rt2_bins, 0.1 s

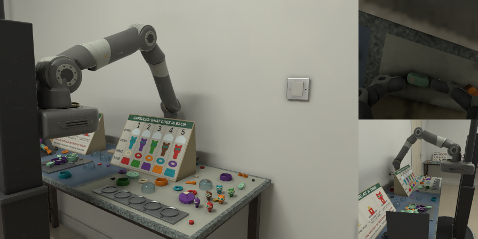R 663 64 16, 0 -3 -100, 34 -94 3, 43, tips 0 -34 158, 30 124 157, 0 32 161, -30 125 157. Base. Camera -376 -929 441, 73 67 -15, 67 -74 1

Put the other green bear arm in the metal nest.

0 128 128 128 128 128 128 201 128 128 128 128 128 128 128 128 128 128 128 128 128 128 128
